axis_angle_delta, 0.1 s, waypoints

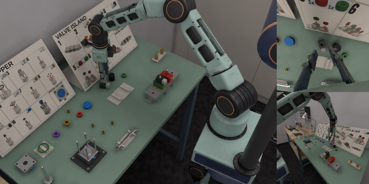R 616 -65 83, -1 0 -100, 33 -95 0, 40. Base. Camera 8 765 1115, 31 -59 -75, -89 -46 0

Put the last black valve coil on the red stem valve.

position: 1.3 0.4 -1.6; rotation: 0.24 -0.44 0.87 1.3
base: 0.0 0.0 0.0
